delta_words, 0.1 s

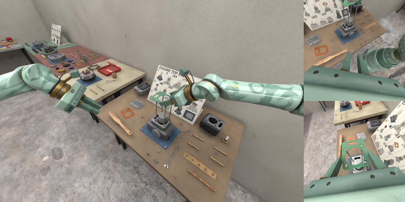R 75 350 416, -58 64 50, 65 -2 76, 79. L -229 336 331, 66 75 6, 9 1 -100, 19. Base. Head 0 41. Camera 641, 0 66 75, 100 0 0

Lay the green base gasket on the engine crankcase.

R down 3 near 1 close 14 L tipaway 0
